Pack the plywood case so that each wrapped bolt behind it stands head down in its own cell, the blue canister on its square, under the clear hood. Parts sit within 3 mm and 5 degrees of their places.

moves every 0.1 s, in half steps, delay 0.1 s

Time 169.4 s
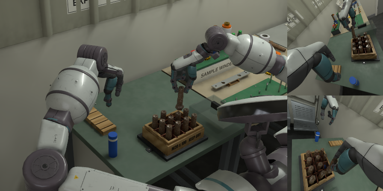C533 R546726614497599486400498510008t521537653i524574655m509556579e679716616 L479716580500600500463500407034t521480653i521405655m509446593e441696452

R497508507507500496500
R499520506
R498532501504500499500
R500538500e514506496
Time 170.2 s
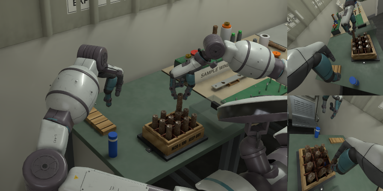C533 R546736614498599490400499510008t521537653i524574655m509556579e680718615 L479716580500600500463500407034t521480653i521405655m509446593e441696452

R498518501497500499500
R501526509493500500500
R500530514487500502500
R501532516484500501500
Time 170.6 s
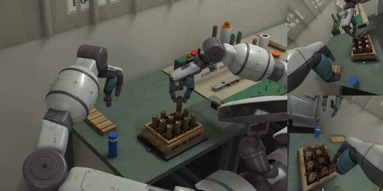C533 R545741615498599487400500510008t521537653i524574655m509556579e681721615 L479716580500600500463500407034t521480653i521405655m509446593e441696452

R500530514484500501500
R501530512485500503500
R501528512485500503500
R501522509
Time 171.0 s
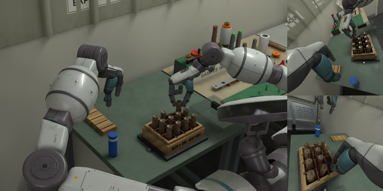C533 R545747617497597475400499510008t521537653i524574655m509556579e682725614 L479716580500600500463500407034t521480653i521405655m509446593e441696452

R501512504
hold
R501498497500500500500t504520494i503482494
hold
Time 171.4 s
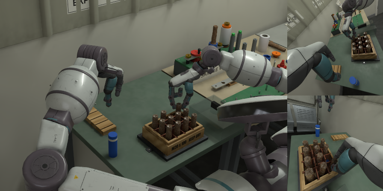C533 R545750618497596473400499510008t521537653i524574655m509556579e682726614 L479716580500600500463500407034t521480653i521405655m509446593e441696452

R500498500
R500500500t502515496i502486496 L501504497500498500500
R500500500t501505499i501495499 L499522488502492499500
R500500500t500499500i500500499 L500544474503486498500
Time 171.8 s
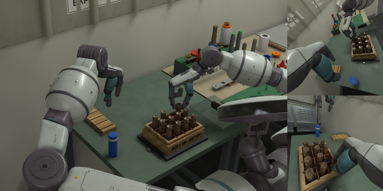C533 R546750618497596472400499509009t521537653i524575655m509556579e682726614 L479716580500600500464500407034t521480653i521405655m509446593e441697451

Ri500500499 L497564463504478499500
R499494498t500499500 L498576458504474499500e491526429
R500468500i500501500e497484502 L501582458506476498500e494528430
R503442501t500498499i499503500e493474504 L502578463506478498500e497532437
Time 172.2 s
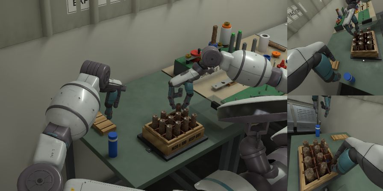C533 R545749618497596472400499509012t521534654i524576655m509556579e682725614 L479730572500600503479503402034t521480653i521405655m509446593e439703437

R521432503503490501500t501494499i499508500m500499503 L500566474504486499500e499524462
R540444507507480503500t501491500i499510500m500497505 L499550488500492500500
R558468512509472503500t501491501i499511500m500499508 L500524500
R569494514511468505500t500495501i499507500m500500508 L503508501
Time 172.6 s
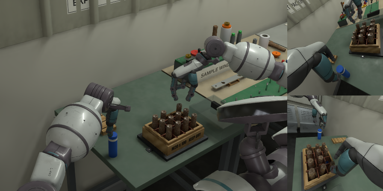C533 R551737619497597476400497500022t522527653i523585655m509553583e685721613 L478743568500600505489505401034t521480653i521405655m509446593e439707432

R573506512511464505500t500499500m499501508
R574506511511464505500t500501500
R573506512511464505500
R573506512512466504500e542494480
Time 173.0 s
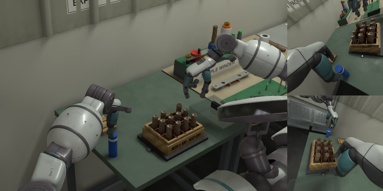C533 R566737622498599483403494475028t522525653i522591655m508554592e694722609 L479743568500600505489505401034t521480653i521405655m509446593e439707432

R573508512511466502500e536492481
R573506512511464502500m500500501e537494480 L500500500
R573510512511464505500
R570514511509466503500
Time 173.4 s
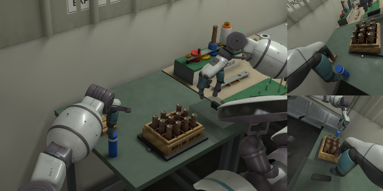C533 R581738624497600492413494451028t522525654i522591655m508554592e703721604 L479743568500600505489505401034t521480653i521405655m509446593e439707432

R553526511508476502500
R533534507504486499500
R514528503502492499500
hold
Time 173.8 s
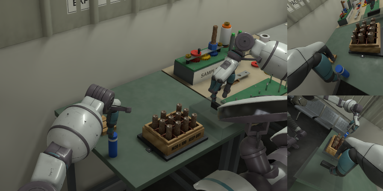C533 R591744626496600496422495438028t522525654i522591655m508554593e707722602 L479743568500600505489505401034t521480653i521405655m509446593e439707432

hold
hold
hold
Rt499496500i501505501m500501505
Rt499485502i500518502m499503524
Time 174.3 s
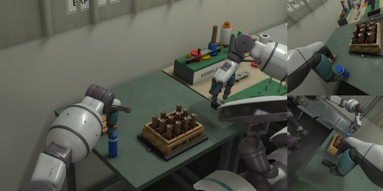C533 R591744626496600496422495437028t522525654i522591655m508554593e707722602 L479743568500600505489505401034t521480653i521405655m509446593e439707432

Rt500473501i507529501m498528550
Rt501471499i508529498m498567553
Rt501477496i508518497m500563532
Ri506509498m503540508
